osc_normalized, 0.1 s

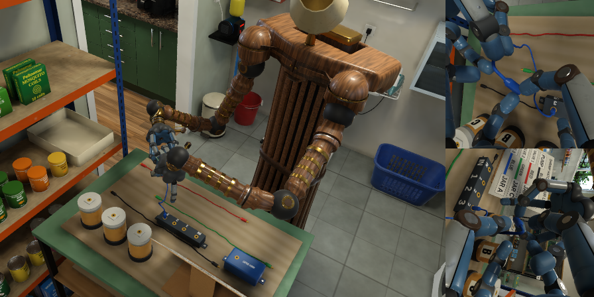R 598 -220 259, 44 85 -29, 71 -13 69, 40, tips 0 -31 179, 31 0 179, 0 29 179, -30 0 179. L 626 -166 231, -25 -51 -83, -90 43 0, 7, tips 0 13 162, 115 0 177, 0 -14 162, -115 0 177. Base. Camera 1339 731 1364, -58 -50 -65, -71 69 11

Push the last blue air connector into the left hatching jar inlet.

[0.032, 0.066, -0.021, 0.000, 0.000, 0.000, 0.63, 0.000, -0.009, -0.006, 0.006, 0.000, -0.006, 0.000, 0.000, -0.006, -0.007, 0.000, -0.006, 0.000, 0.000, 0.000, 0.000, 0.000, 0.000, 1.00, 0.000, 0.000, 0.000, 0.000, 0.000, 0.000, 0.000, 0.000, 0.000, 0.000, 0.000, 0.000, 0.000, 0.000, 0.000]
